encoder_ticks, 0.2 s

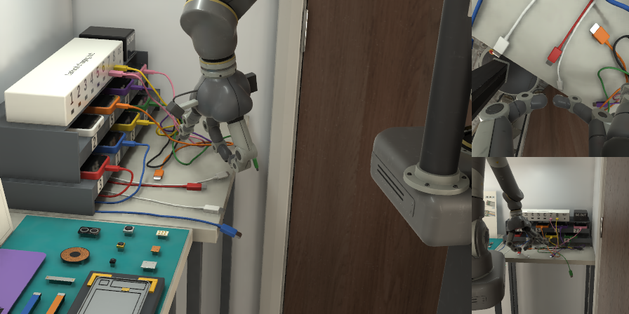R joints -81 22 -12 117 -22 56 41, 245 395 894, 12 -17 -98, 94 34 5, 9, tips 0 -18 158, 30 125 157, 0 14 160, -30 125 157. Torso joints 708. Base. Camera -944 607 1415, 90 -17 -39, -17 -99 4
1125,2303,1915,3384,1801,2680,2510,9,0,-18,158,30,125,157,0,14,160,-30,125,157,708,0,0,2048

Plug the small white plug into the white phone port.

1146,2299,1935,3397,1804,2637,2441,1,0,-14,158,30,125,157,0,9,160,-30,125,157,708,0,0,2048
